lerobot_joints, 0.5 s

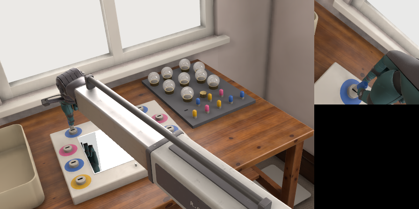R joints 12 93 310 -8 -57 17, 928 -197 868, 1 3 -100, 90 -44 -1, 0, tips 16 37 122, 16 63 122, 7 33 70, -8 28 64, -17 31 57. Torso joints 526. Base. Camera -5 374 1566, 57 -62 -54, -78 -62 -10
{"j1.pos": 12.2, "j2.pos": 93.1, "j3.pos": 309.7, "j4.pos": -8.3, "j5.pos": -57.4, "j6.pos": 16.8, "grip.pos": 0, "thumb_x.pos": 16.1, "thumb_y.pos": 37.5, "thumb_z.pos": 121.6, "index_x.pos": 15.9, "index_y.pos": 62.6, "index_z.pos": 122.3, "middle_x.pos": 7.0, "middle_y.pos": 32.6, "middle_z.pos": 69.7, "ring_x.pos": -7.9, "ring_y.pos": 28.5, "ring_z.pos": 64.3, "little_x.pos": -17.2, "little_y.pos": 30.8, "little_z.pos": 56.5, "t1.pos": 525.9, "forward.pos": 0.0, "left.pos": 0.0, "turn_left.pos": 0.0}

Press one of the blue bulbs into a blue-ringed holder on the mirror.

{"j1.pos": 12.5, "j2.pos": 92.8, "j3.pos": 308.5, "j4.pos": -7.2, "j5.pos": -56.8, "j6.pos": 14.7, "grip.pos": 0, "thumb_x.pos": 18.2, "thumb_y.pos": 50.6, "thumb_z.pos": 116.5, "index_x.pos": 17.7, "index_y.pos": 50.6, "index_z.pos": 119.3, "middle_x.pos": 6.9, "middle_y.pos": 32.1, "middle_z.pos": 70.2, "ring_x.pos": -8.0, "ring_y.pos": 28.5, "ring_z.pos": 63.1, "little_x.pos": -16.5, "little_y.pos": 30.5, "little_z.pos": 57.8, "t1.pos": 525.9, "forward.pos": 0.0, "left.pos": 0.0, "turn_left.pos": 0.0}
